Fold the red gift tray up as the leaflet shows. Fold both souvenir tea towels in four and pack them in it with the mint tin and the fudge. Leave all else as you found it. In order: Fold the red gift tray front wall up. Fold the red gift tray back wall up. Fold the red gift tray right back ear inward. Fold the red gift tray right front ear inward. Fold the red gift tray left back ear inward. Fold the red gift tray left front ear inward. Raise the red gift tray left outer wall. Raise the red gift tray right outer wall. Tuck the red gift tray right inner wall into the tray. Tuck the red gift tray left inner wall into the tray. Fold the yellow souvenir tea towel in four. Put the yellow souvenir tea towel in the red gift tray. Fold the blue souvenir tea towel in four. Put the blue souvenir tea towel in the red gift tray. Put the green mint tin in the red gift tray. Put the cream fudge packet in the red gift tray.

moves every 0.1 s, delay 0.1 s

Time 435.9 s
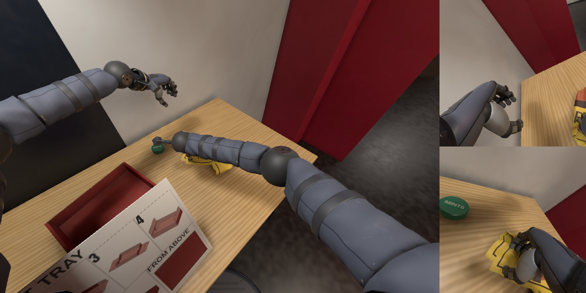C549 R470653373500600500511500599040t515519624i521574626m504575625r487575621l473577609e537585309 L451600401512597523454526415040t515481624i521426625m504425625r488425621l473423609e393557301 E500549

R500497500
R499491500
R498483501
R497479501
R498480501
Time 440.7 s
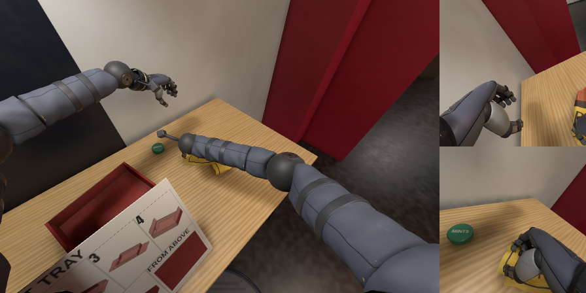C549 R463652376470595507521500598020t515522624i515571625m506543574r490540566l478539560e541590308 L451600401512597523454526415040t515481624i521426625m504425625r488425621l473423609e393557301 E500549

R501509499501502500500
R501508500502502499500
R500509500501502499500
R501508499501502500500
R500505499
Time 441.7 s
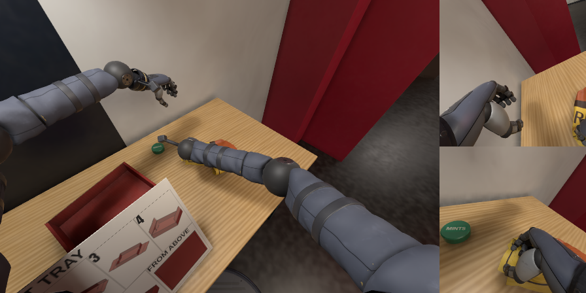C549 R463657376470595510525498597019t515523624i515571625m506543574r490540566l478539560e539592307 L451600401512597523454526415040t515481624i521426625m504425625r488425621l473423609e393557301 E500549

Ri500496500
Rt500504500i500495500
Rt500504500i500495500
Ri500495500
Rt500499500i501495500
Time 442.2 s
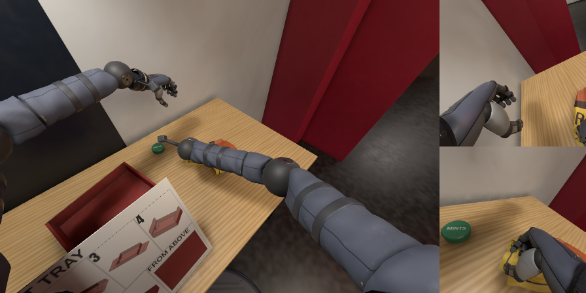C549 R463657376470595510525498597014t515526624i515565625m506543574r490540566l478539560e539592307 L451600401512597523454526415040t515481624i521426625m504425625r488425621l473423609e393557301 E500549

Ri501495500
Ri500495500
Ri500495500
Ri500494500
Ri501494500
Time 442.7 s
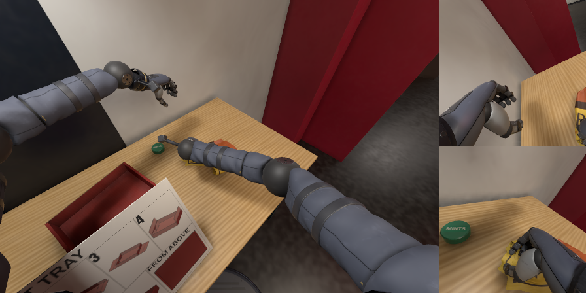C549 R463657376470595510525498597012t516525624i516559626m506543574r490540566l478539560e539592307 L451600401512597523454526415040t515481624i521426625m504425625r488425621l473423609e393557301 E500549

Ri501493499
Ri501493499
Ri501494499
Ri500495499
Rt499502500i500498499
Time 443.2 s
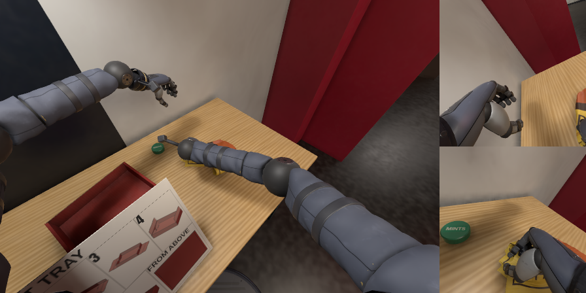C549 R463657376470595510525497597008t516525624i517551626m506543574r490540566l478539560e539592307 L451600401512597523454526415040t515481624i521426625m504425625r488425621l473423609e393557301 E500549

Rt500514497i502487495m500500498r500500499l501500499
Rt502528491i505475487m500500497r500500497l501500497
Rt504537485i507470480
Rm500500497r500500497
Rt503535486m500500497r500500497l501501497
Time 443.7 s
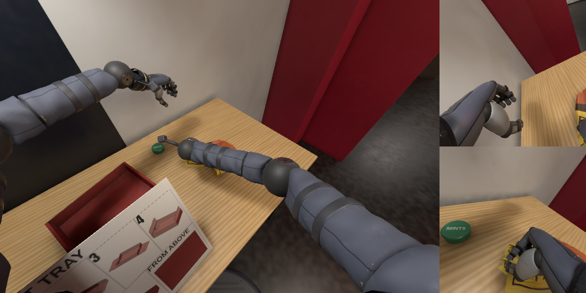C549 R463657376470595510525498597000t516530623i518544623m506543572r490540563l479539557e539592307 L451600401512597523454526415040t515481624i521426625m504425625r488425621l473423609e393557301 E500549

Ri507470480m500500497
Rt504535485m500500497r500500497
Rm500500497r500500497l500500498
Rm500500497l500500498
Rm500500497r500501497l500500498
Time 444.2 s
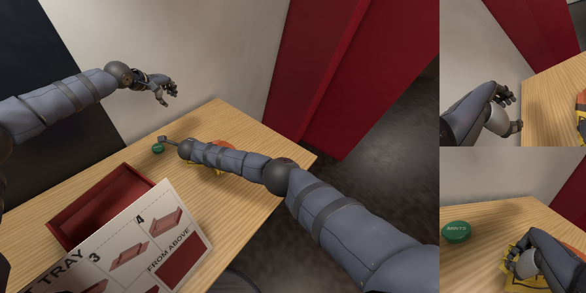C549 R463657376470595510525497597000t516532624i518546624m506544567r490540559l479540554e539592307 L451600401512597523454526415040t515481624i521426625m504425625r488425621l473423609e393557301 E500549

R501502501t504535485m500500497l500501498
R501496501m500501498
R501488501m500501498r499501499
R501476500l500501499e507489509
R500466500t503528489i506474485m500501499r500501499e509483511
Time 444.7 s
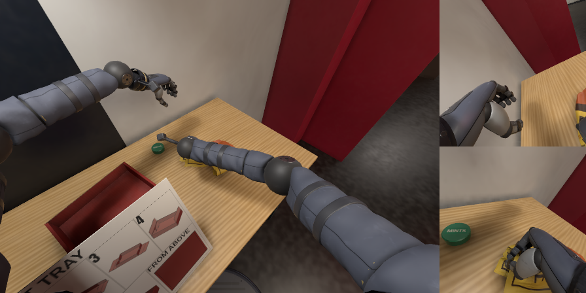C549 R463653376470595510525498597000t516533624i517547624m506545563r490541557l479541551e540592307 L451600401512597523454526415040t515481624i521426625m504425625r488425621l473423609e393557301 E500549

R500461500t502520494i504481491m500501499r500501499
R500464499t501517495i503484493
R500478500r500502499
R500492500
hold
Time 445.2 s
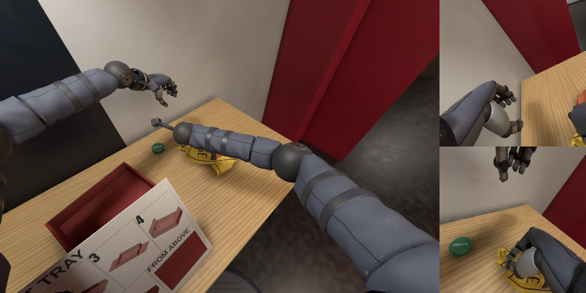C549 R463638376471595510525497597000t515532624i517547624m506546562r490543555l478542551e544584311 L451600401512597523454526415040t515481624i521426625m504425625r488425621l473423609e393557301 E500549

R500500500
hold
Rr499500500
Rm500500501
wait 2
R509492498500498499500
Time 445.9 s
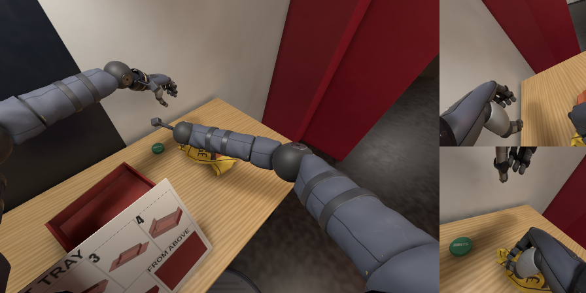C549 R463638376470595510525497597000t515532624i517547624m506546563r490543555l478542550e544584311 L451600401512597523454526415040t515481624i521426625m504425625r488425621l473423609e393557301 E500549

R519483496500495498500
R524479496501494497500t501519494i503482492
R523479495501494497500t501518494i503484492e530488506
R522480495500494498500e529487505
R522480495500493498500t501520494i503483492
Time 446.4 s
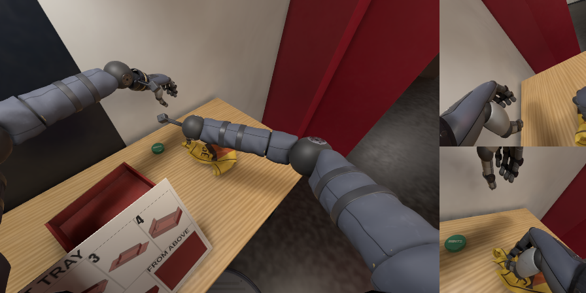C549 R472630374473596509517495598000t515532625i518546624m506546563r490543555l478542550e556581314 L451600401512597523454526415040t515481624i521426625m504425625r488425621l473423609e393557301 E500549

R522480495500493497500t501517494i503484492
R522479495500494497500
R521478494500494497500
R521477493501493496500
R521477492501493496500
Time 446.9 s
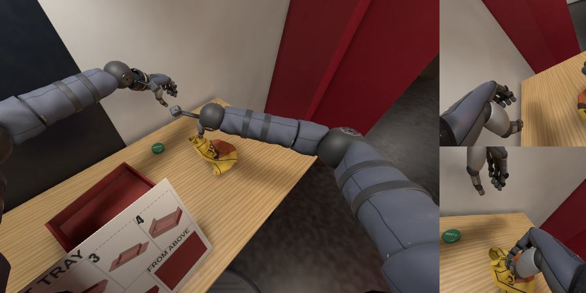C549 R484618371477597507505494600000t515533624i517548624m506546563r490543555l478542550e570575315 L451600401512597523454526415040t515481624i521426625m504425625r488425621l473423609e393557301 E500549

R521477492501494496500e522483499
R521477493501494496500e522482498
R521477493501493496500e521482497
R521477492501493496500
R521477492501493496500
